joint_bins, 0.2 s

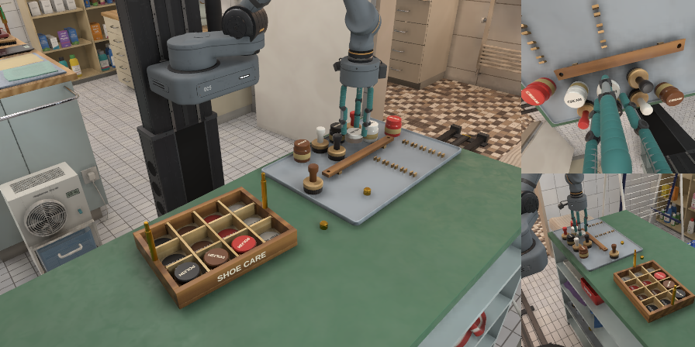R joints -57 32 35 118 -7 30 -13, 444 272 74, 0 0 -100, 50 -86 0, 49. Torso joints 821. Base. Camera 1102 -609 602, -66 53 -53, 65 76 -5

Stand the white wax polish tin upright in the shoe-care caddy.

136 123 104 126 119 160 116 86 128 128 128 128
